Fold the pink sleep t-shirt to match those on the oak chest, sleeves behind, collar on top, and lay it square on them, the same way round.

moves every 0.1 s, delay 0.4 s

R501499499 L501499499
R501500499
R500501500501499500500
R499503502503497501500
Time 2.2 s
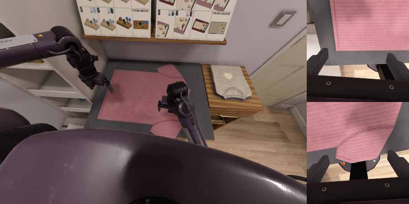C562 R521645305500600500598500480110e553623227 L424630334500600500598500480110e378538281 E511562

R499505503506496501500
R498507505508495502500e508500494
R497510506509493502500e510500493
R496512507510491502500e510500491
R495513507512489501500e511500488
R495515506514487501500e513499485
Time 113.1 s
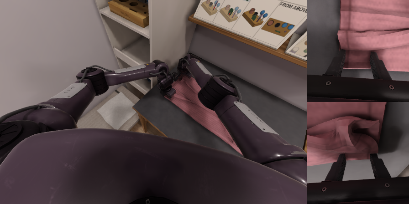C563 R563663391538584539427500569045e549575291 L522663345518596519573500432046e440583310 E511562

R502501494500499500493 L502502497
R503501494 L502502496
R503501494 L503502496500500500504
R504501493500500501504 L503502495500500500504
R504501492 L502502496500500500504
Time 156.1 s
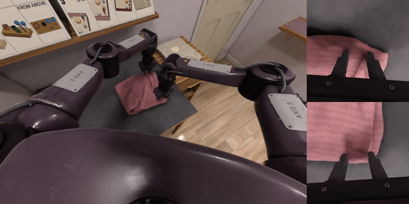C563 R510654333495599509589500547038e574562292 L486655388492599515588500547036e457563315 E511562

hold
hold
hold
hold
L499498495
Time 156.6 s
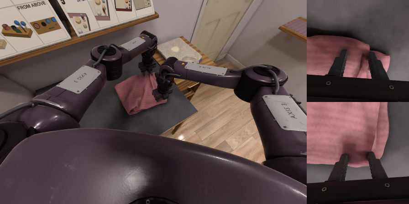C563 R509657333495599509589500546038e573563291 L485657388491599515588501547040e459564315 E511562

L498498495
hold
L499498496
hold
hold
L499499496
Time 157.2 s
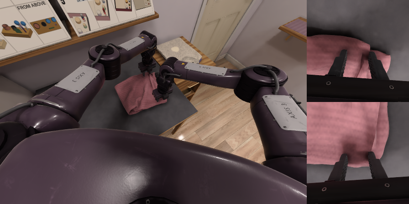C563 R509657333495599509589500546038e573563291 L485657387491599515588501547040e457564315 E511562

L499500496
R500500499 L499501496
L499501496
L500501496
R500500499 L500501496
L499501496
hold
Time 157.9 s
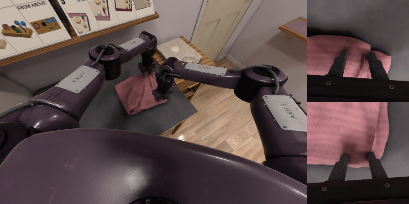C563 R509657333495599509589500546038e573563291 L485658387492599515588501547040e458565315 E511562

L499499496
L499500496
R501500499 L499501496
L499501496
hold
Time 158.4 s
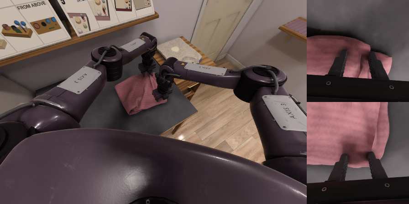C563 R509657333495599509589500546038e573563291 L485659387491599515588501547040e459565314 E511562

hold
L499499496
L499500496
R500500498
hold
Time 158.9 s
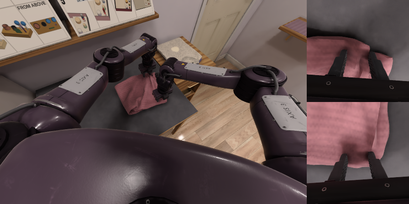C563 R509658333495599509589500547038e573563291 L485660388491599515588501547040e460566314 E511562

R500499499 L499500495
hold
R500499499 L499500496
hold
L499499495
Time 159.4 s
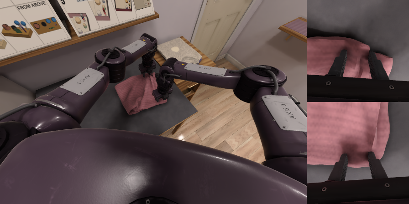C563 R509658333495599509589500546038e573564291 L485660388491599515588501547040e461566314 E511562

hold
hold
hold
hold
hold
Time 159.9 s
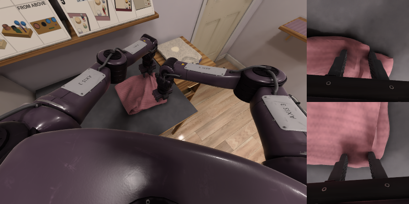C563 R509658333495599509589500546038e572563292 L485661388491599515588501547040e462567313 E511562

R500501499 L499500495
L498501495
hold
L499500496
R500500499 L499500496
R501501499
L499500495
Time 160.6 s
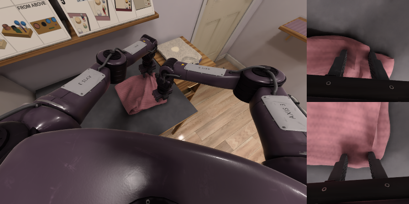C563 R509658333495599509589500546038e572564291 L485661387491599515588501547040e462567313 E511562

R500500499
R500500499 L499500496
R500501499 L499500496
hold
L499501495
